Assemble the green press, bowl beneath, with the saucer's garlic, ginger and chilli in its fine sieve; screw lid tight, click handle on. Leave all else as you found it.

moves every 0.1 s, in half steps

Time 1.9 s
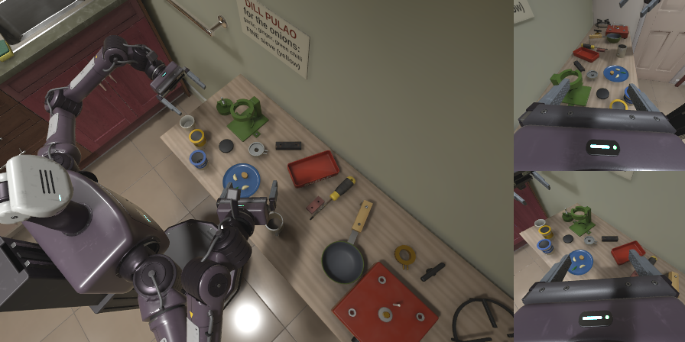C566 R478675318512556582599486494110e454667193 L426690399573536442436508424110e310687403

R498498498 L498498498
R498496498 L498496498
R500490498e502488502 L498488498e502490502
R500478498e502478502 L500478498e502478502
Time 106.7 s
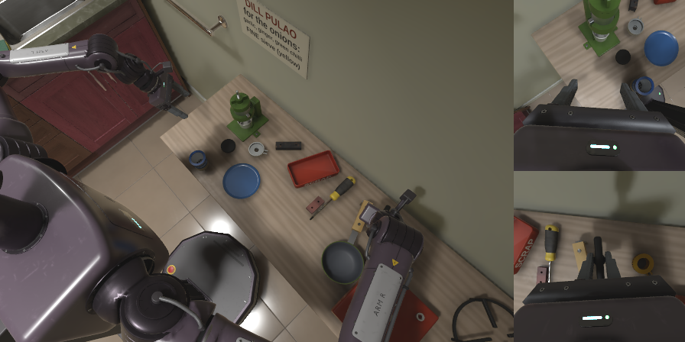C566 R565712305525591534581499442021e514632216 L418696399546589502505500400081e316616377

R424470571500480500500
R424472571500480500500
R424472573500482502500
R424474573500482502500
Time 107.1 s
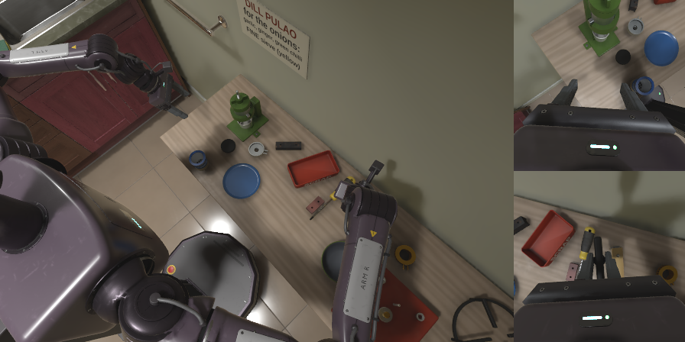C566 R548706321519591537589500454021e516634222 L418696399546589502505500400081e316616377

R424476571500480500500e512508553
R422476571500480500500
R424476571502480500500
R424476571500480500500
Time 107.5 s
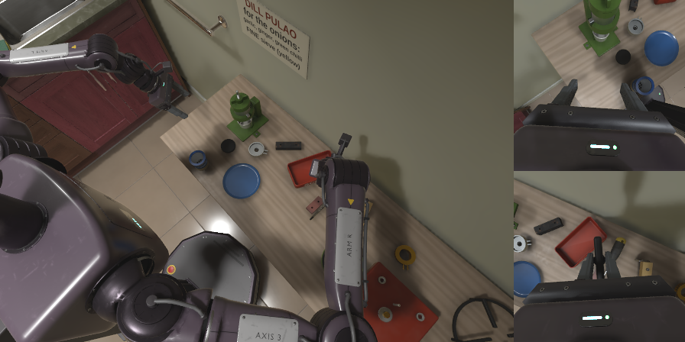C566 R531701338514591540595500468021e518636234 L418696400546589502505500400081e316616377

R424474571500482500500
R424476571500482500500
R424476571500480500500
R423476569500480500500
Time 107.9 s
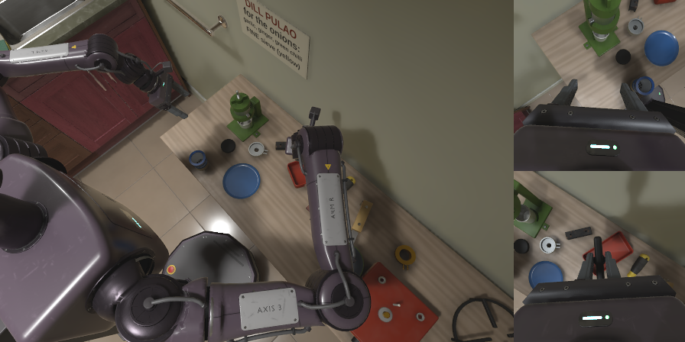C566 R514696354508591541599500483021e518638250 L418697400546589502505500400081e316616377

R423474569502482500500
R421474570502482502500e487476582
R423476569500480500500e483468584
R426474571500480500500e475474586
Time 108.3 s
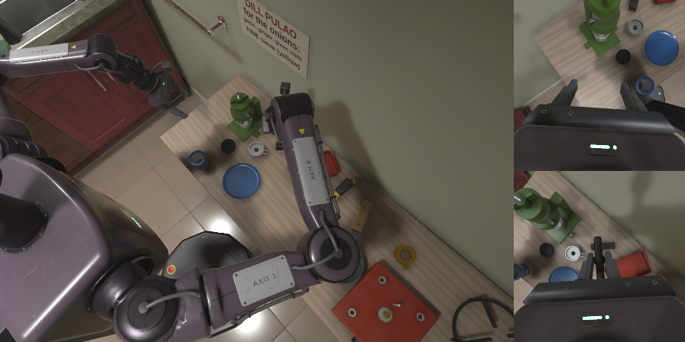C566 R497691370501591542600500498021e515634268 L418697400546589502505500400081e316616377

R423476569500482502500e471468583
R425474569502482500500e464466582
R425474569502480500500
R425476567500480500500
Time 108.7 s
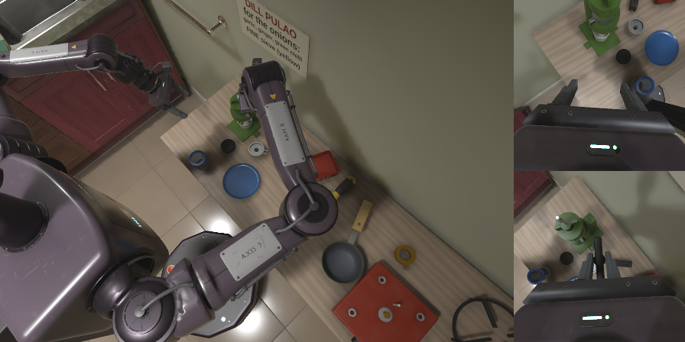C566 R481686387495591542599500512021e508628285 L417697400546589502505500400081e316616377

R425474567500482500500
R427474566502482500500
R436480559502484500500
R448484546502486500500
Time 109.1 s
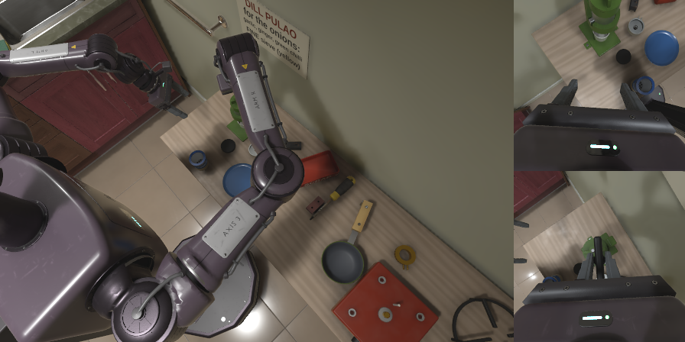C566 R465681401490591541597500525021e495623301 L417697400546589502505500400081e316616377

R466496527
R485510509500496502500
R498516498
R501514496
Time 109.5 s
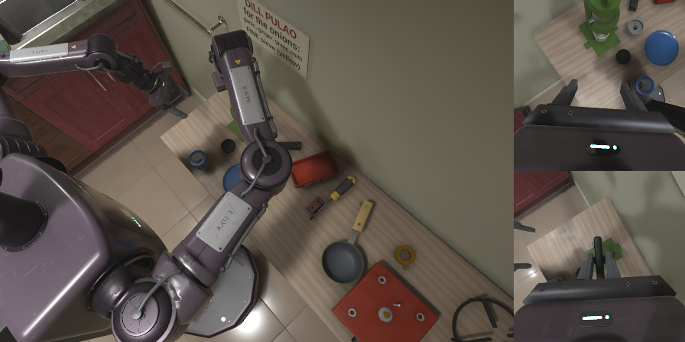C566 R462684404488591540596500528021e490623305 L418696400546589502505500400081e316616377

R501512496
R499512496
R499510496
hold
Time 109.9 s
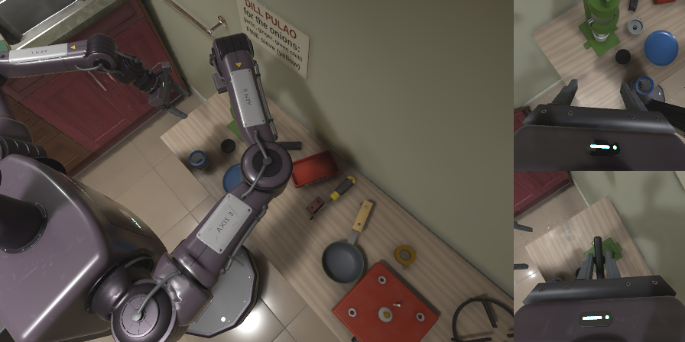C566 R462685404488590541596500528021e490624304 L417696399546589502505500400081e316616377

R500508498500500500500
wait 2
R499510496
hold
R500508498
